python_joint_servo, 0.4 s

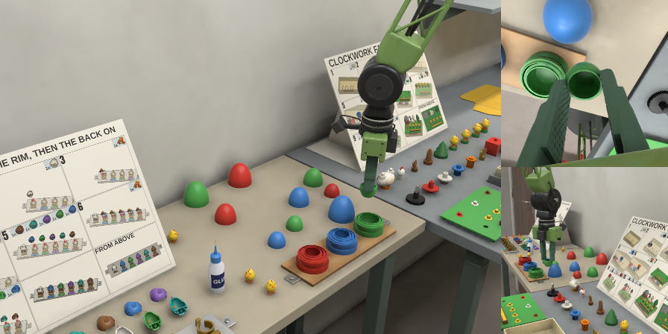R joints 6 27 131 -1 22 -5, 624 -57 81, 0 0 -100, 0 -100 0, 32. Torso joints 555. Base. Camera 636 1064 699, 19 -86 -47, -97 -22 1
arm.servo_j([0.099, 0.464, 2.293, -0.009, 0.382, -0.091])
arm.gripper.move(0.032)
torso.move(0.555)
base.move(0.000, 0.000, 0.000)

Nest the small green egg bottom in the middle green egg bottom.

arm.servo_j([0.009, 0.457, 2.314, 0.003, 0.370, -0.013])
arm.gripper.move(0.027)
